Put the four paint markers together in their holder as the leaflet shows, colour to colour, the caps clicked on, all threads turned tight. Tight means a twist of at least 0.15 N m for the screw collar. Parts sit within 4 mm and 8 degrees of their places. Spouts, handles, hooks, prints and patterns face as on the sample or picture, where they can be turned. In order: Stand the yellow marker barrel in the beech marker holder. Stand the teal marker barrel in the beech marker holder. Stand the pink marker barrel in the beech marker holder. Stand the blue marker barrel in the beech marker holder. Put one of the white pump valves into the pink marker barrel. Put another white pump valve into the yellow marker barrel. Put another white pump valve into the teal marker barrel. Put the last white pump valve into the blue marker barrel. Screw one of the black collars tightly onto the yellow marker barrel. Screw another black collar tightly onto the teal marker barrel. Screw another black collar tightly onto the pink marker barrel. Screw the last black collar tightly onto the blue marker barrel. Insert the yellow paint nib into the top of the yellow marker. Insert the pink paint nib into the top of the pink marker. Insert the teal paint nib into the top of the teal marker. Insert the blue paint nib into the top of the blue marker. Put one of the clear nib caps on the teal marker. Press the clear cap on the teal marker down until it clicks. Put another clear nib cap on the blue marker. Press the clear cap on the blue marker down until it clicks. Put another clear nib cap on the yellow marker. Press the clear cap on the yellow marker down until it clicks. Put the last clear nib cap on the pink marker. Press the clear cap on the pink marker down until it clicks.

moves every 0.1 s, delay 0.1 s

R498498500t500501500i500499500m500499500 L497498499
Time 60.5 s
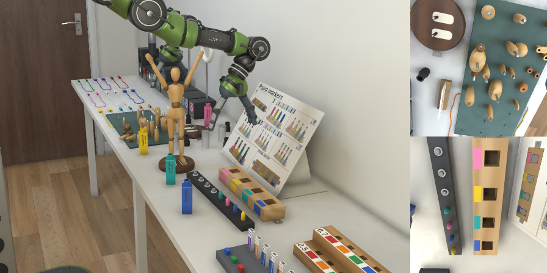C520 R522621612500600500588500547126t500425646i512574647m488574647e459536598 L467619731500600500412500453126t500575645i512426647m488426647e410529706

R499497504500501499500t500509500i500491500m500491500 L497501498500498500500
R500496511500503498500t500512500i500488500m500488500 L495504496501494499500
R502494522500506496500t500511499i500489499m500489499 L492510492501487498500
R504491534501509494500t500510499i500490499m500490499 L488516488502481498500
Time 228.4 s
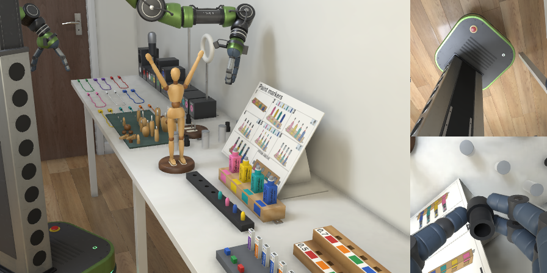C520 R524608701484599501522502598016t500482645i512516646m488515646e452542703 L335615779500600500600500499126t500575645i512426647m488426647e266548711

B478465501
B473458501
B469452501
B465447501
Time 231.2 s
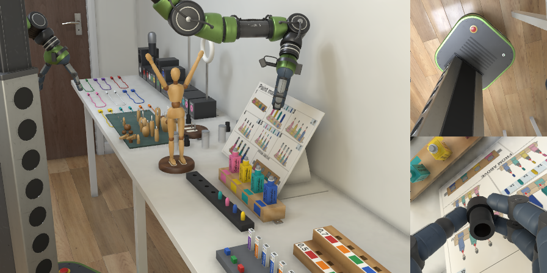C520 R557608620484599501521502598016t500482645i512516646m488515646e486542621 L367615696500600500600500500126t500575645i512426647m488426647e299548627

R497501497501496499500
R494503495501492499500
R490507492502485498500
R486510489503479497500
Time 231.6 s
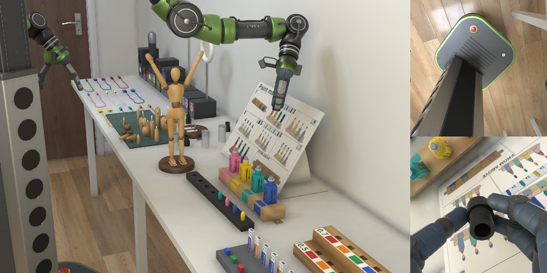C520 R557608619485599501516501599016t500482645i512516646m488515646e484544621 L368615696499600500600501500126t500575645i512426647m488426647e299548627

R482513485504472497500t500508497m500495499
R479515482505467496500
R477517480505464496500
R475518480505463496500
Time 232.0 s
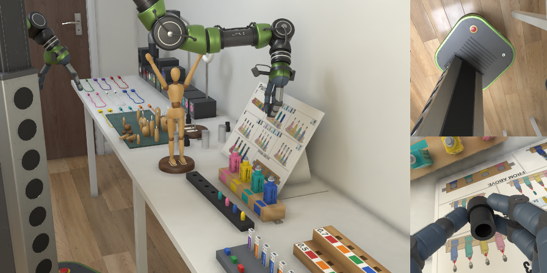C520 R552613615488599502485496599016t500483644i512516646m488516647e473552618 L367615696499600500600501500126t500575645i512426647m488426647e299548627

R474519480504462496500
R474519481504462496500
R473520482504461497500
R474521482503461497500
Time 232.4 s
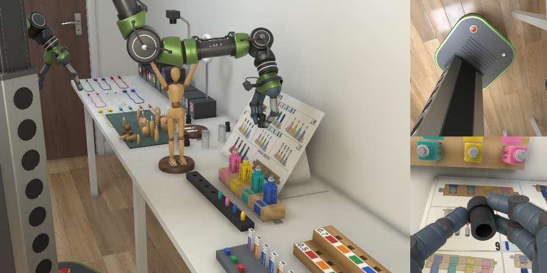C520 R544619609491600502446493584016t500483644i512517646m488516647e456561613 L367615696500600500600500500126t500575645i512426647m488426647e299548627

R474524484503462497500
R476527485503463497500
R480530488503467497500
R485531491502472497500
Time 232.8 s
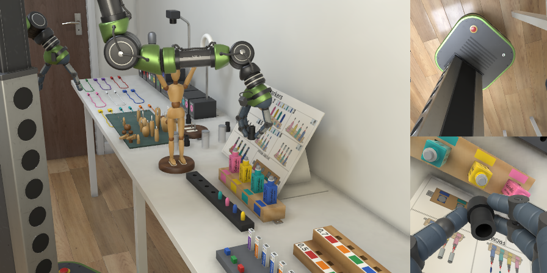C520 R536628604492600502416492553016t500483644i512517646m488516647e441565610 L367615696500600500600500500126t500575645i512426647m488426647e299548627

R490528495501482498500
R495523497
R497515499
R499508500500499500500
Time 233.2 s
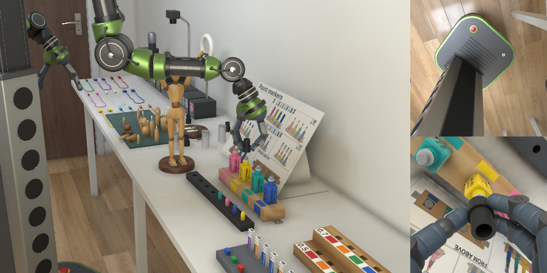C520 R533636602494600502407493535016t500483644i512517646m488516647e435566609 L367615696500600500600500500126t500575645i512426647m488426647e299548627

R499502500
hold
hold
R499500501
R499501502
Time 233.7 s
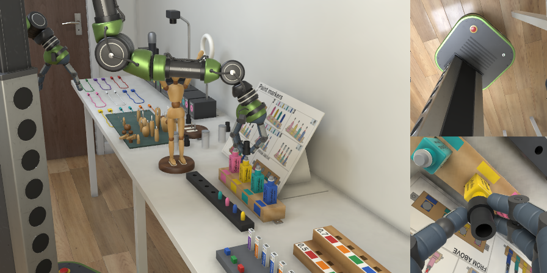C520 R533638602493600502406493534016t500483644i512517646m488516647e435566609 L367615696500600500600500500126t500575645i512426647m488426647e299548627

R500502503501500501500
R500502504
R500502504501500501500
R500503504501500501500
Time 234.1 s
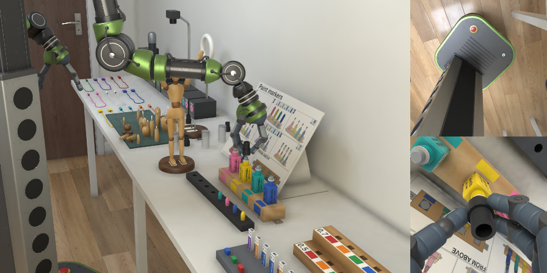C520 R533639603493600503406492534016t500483644i512517646m488516647e436566609 L367615696500600500600500500126t500575645i512426647m488426647e299548627

R500504503
R500506501
R499509500
R499511500
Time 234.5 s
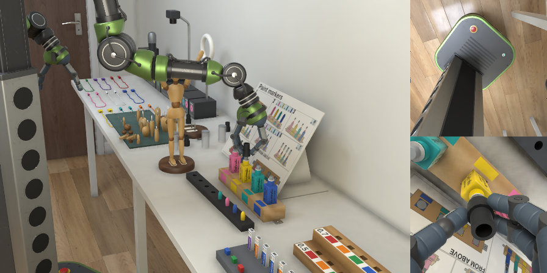C520 R533640604492600504407491534016t500483644i512517646m488516647e437566609 L367615696500600500600500500126t500575645i512426647m488426647e299548627

R499513500
R499513500t500507498i500492497m500494498
R500512500
R499510500
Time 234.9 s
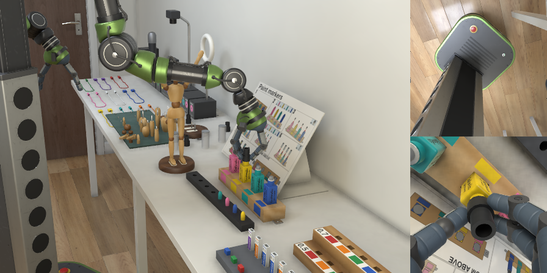C520 R533645604492600504407491534016t500483645i512516646m488516646e438566609 L367615696500600500600500500126t500575645i512426647m488426647e299548627

hold
hold
Rt500509497i500491497m500493497
Rt500510496i500490497m500492497
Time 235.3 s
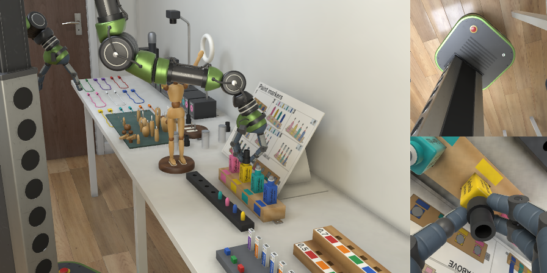C520 R533646604492600504407491534016t500483645i512516646m488515646e438566609 L367615696500600500600500500126t500575645i512426647m488426647e299548627

Rt500512495i500489496m500491496
hold
R499502500500506500500t500511496
R499502500500517500500
R499502500500534500500
R499502500500552500500
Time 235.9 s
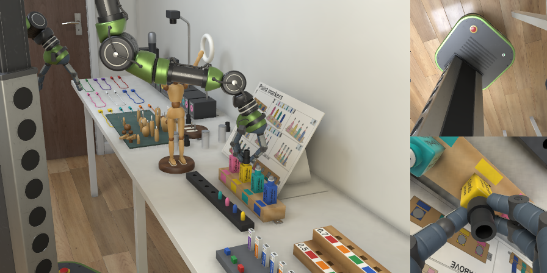C520 R533646603492600504409491540015t500483644i512516646m488516646e439566609 L367615696500600500600500500126t500575645i512426647m488426647e299548627

R499502499500565500500
R499502499500573500500
R499502499499575500500
R499501499499576500500
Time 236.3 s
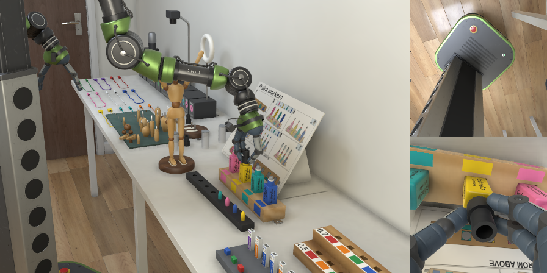C520 R533646603496600509449490586015t500483644i512516646m488515646e444565610 L367615696500600500600500500126t500575645i512426647m488426647e299548627

R500501499499576501500
R499501499500576501500
R499501499500576501500
R498501500500576501500
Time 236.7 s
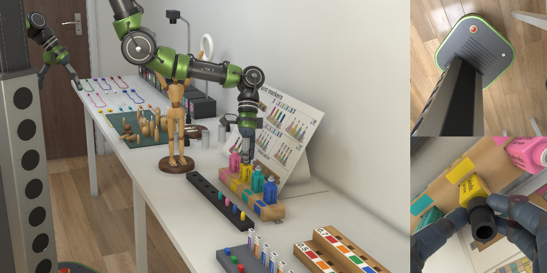C520 R533646603504600509529490595015t500483644i512516646m488515646e455562611 L367615696500600500600500500126t500575645i512426647m488426647e299548627

R498501500500576501500
R498501500500576501500
R498501500500576501500
R499501500501576501500
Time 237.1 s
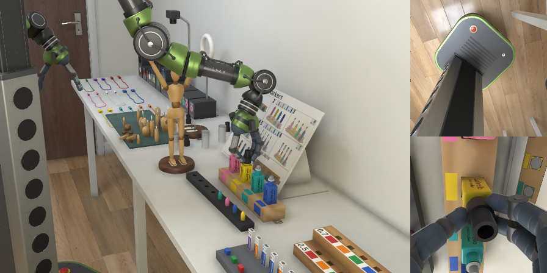C520 R533646603510599502594490532015t500483644i512516646m488515646e464558609 L367615696500600500600500500126t500575645i512426647m488426647e299548627

R499501500501576501500
R499501500501576501500
R499501500501576500500
R499501500501576500500
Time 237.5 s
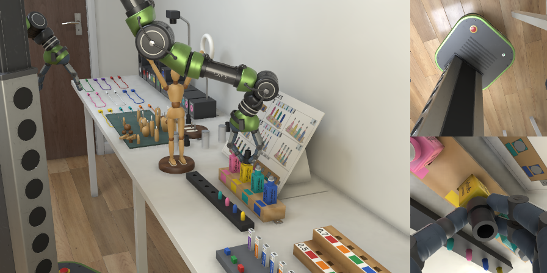C520 R533646603508600494587490452015t500483644i512516646m488515646e463558605 L367615696500600500600500500126t500575645i512426647m488426647e299548627

R498501500501577500500
R499501501501577500500
R499501501501577500500
R499500501501576499500
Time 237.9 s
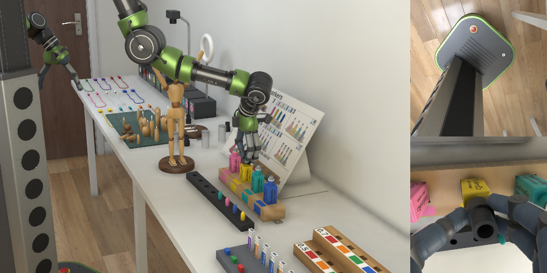C520 R533646603501600490522490403015t500483644i512516646m488515646e454562604 L367615696500600500600500500126t500575645i512426647m488426647e299548627

R499500501501576499500
R499500501501576499500
R500500500500575499500
R500500500500573499500
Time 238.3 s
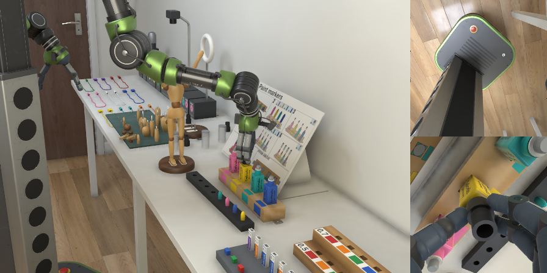C520 R533646603494600492451490413015t500483644i512516646m488515646e446564606 L367615696500600500600500500126t500575645i512426647m488426647e299548627

R500500500500567498500
R501500501500557498500
R501499501500543498500
R501499501500526498500
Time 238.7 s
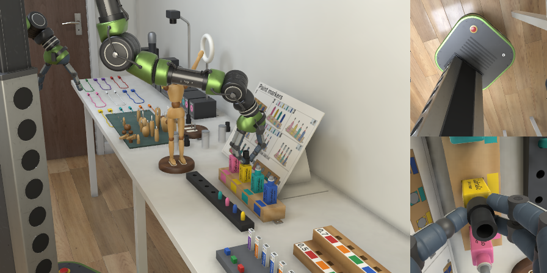C520 R533646603490600498405490471015t500483644i512516646m488515646e439566608 L367615696500600500600500500126t500575645i512426647m488426647e299548627

Rt500507498i500491497m500494498
Rt500506498i500492497
Rm500495499
Rt500507498
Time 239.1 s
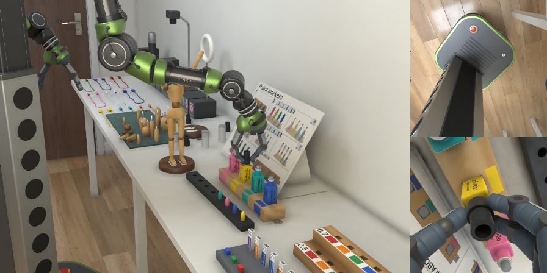C520 R533646604492600500401492493016t500482644i512516646m488516646e437566608 L367615696500600500600500500126t500575645i512426647m488426647e299548627

Rt500506498i500494498m500495499
R499500500t500503499i500497499m500498499
R499500500500500501500t500499500i500501500m500501500
Rt500498500i500502500m500502500
Rt500497500i500503500m500503500
R499500500500491500500t500497500i500503500m500503500
R499499500500479500500t500498500
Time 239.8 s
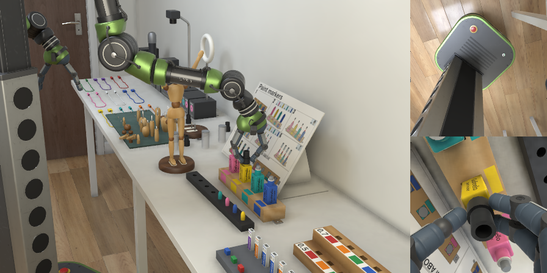C520 R533646604491600500401491493021t500480644i512518646m488518646e438566608 L367615696500600500600500500126t500575645i512426647m488426647e299548627

R498499500500462500500i500503500m500503500
R498499500500448500500t500498500m500503500
R498499500500437500500t500498501
R500499500500431500500
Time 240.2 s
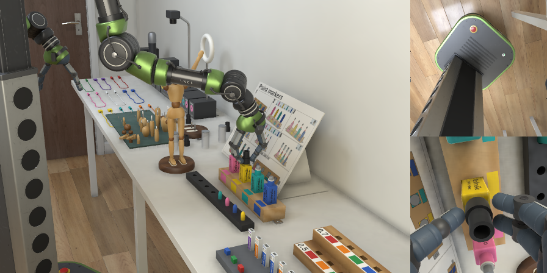C520 R533646604491600497408490461026t500478645i512522646m488521646e439566608 L367615696500600500600500500126t500575645i512426647m488426647e299548627

R501498500501428499500
R500499500501427500500
R499499500501427500500
R499499499501427500500i500501500
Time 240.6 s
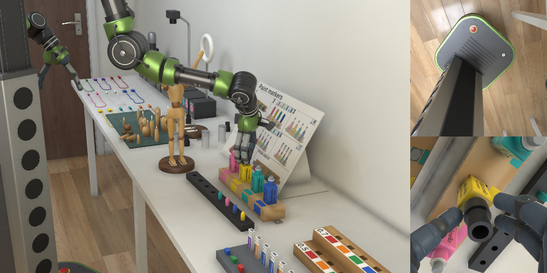C520 R533646603496599490472490405029t500476645i512522646m488522646e450563605 L367615696500600500600500500126t500575645i512426647m488426647e299548627

R499498499501427501500m500501500
R499498499500427501500
R499498500500427501500
R499498500500428501500
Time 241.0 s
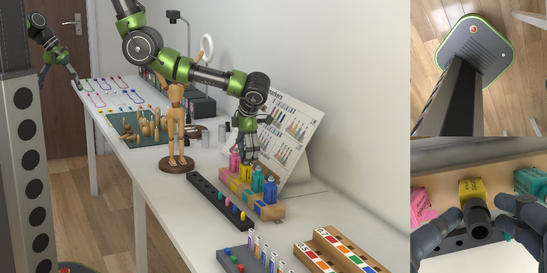C520 R533646603504599490541490410030t500476645i512523646m488523646e457560604 L367615696500600500600500500126t500575645i512426647m488426647e299548627

R499498500500428502500
R499498500500428502500
R499498500499427502500
R499499500499427502500
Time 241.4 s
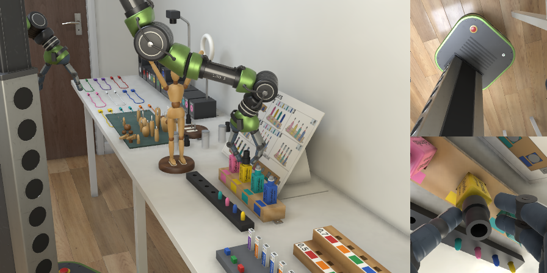C520 R533646603509600496597490477030t500476645i512523646m488523646e465557607 L367615696500600500600500500126t500575645i512426647m488426647e299548627

R499498500499427502500
R499498500499428502500
R499499500499428501500
R499499500499427501500
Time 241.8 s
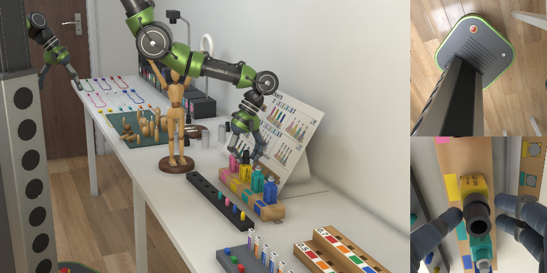C520 R533646603509600502588491546030t500476645i512523646m488523646e463558610 L367615696500600500600500500126t500575645i512426647m488426647e299548627

R499499500499427501500
R499498500499427502500
R498499500499435502500
R499499499499447501500
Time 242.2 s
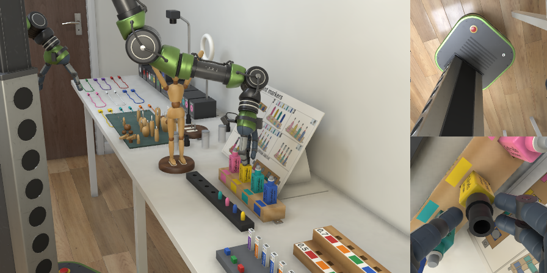C520 R533646603502600507518492598030t500476645i512523646m488523646e452562611 L367615696500600500600500500126t500575645i512426647m488426647e299548627

R499499499499465500500
R499499499499481500500
hold
hold
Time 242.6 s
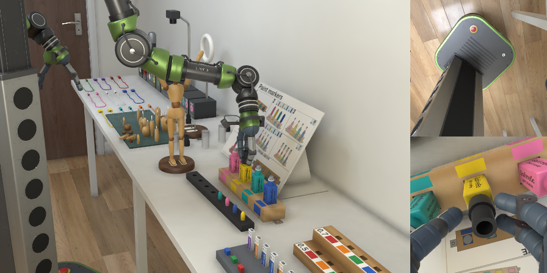C520 R533646603499600507480493598030t500476645i512523646m488523646e448564611 L367615696500600500600500500126t500575645i512426647m488426647e299548627

hold
hold
Rt500505500i500496500m500496500
hold
Rt500505500m500496500
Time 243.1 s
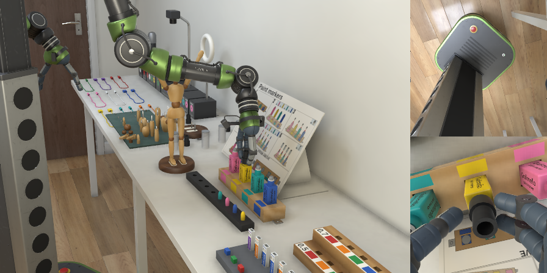C520 R533646603498600506478494597028t500477646i512522646m488523646e448564611 L367615696500600500600500500126t500575645i512426647m488426647e299548627

R499499500501502500500t500505500i500496500m500496500
R499499500501511500500i500496500m500496500
R499499500500524500500t500500499i500501500m500496500
R498499501500542500500t500505498i500497499m500498499
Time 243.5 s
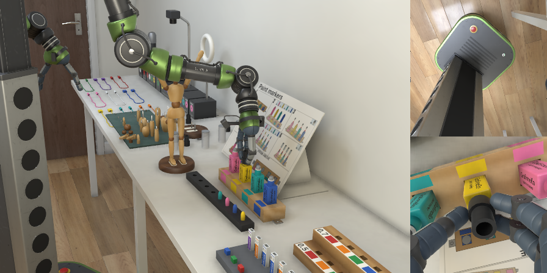C520 R533646603499600507481493598019t500483646i512519647m488518647e448564611 L367615696500600500600500500126t500575645i512426647m488426647e299548627

R498500501500557500500t500510496i500493498m500495498
R498500501500567500500t500511496i500492497m500494497
R498499500500571500500i500492497m500493497
R498499500499572501500
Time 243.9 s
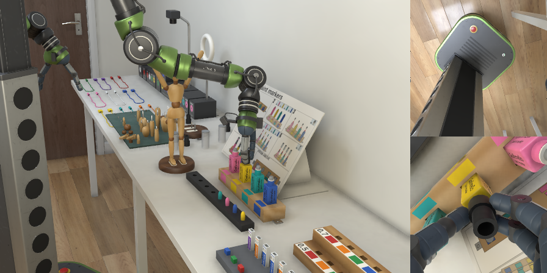C520 R533646603503600507534492594016t500484644i512519646m488517646e456561611 L367615696500600500600500500126t500575645i512426647m488426647e299548627

R498499500500572501500t500510496i500491497m500492497
R498499501500572501500t500512495i500490496
R498499501500573500500i500489496m500491497
R499499501500573500500
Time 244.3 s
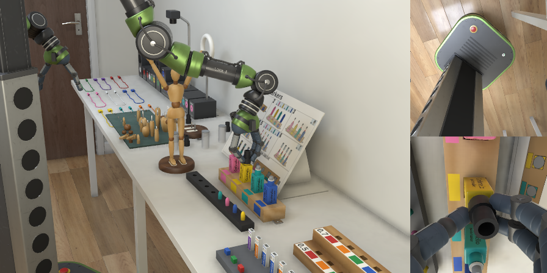C520 R533646603507600503591493540015t500485644i512518646m488516646e465557609 L367615696500600500600500500126t500575645i512426647m488426647e299548627

R499499501500573500500
R500499501501573500500
R500499501501573500500
R501499501501573500500
